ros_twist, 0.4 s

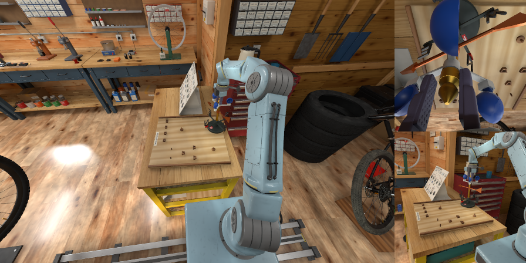R 662 -38 241, 0 -1 -100, -99 -16 0, 30. Base. Camera 19 175 708, 67 -8 -74, -11 -99 0

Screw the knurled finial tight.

twist: {linear: {x: -0.001, y: 0.001, z: 0.002}, angular: {x: 0.00, y: 0.00, z: 0.00}}
gripper: {position: 0.000}
cmd_vel: {linear: {x: 0.000, y: 0.000}, angular: {z: 0.000}}
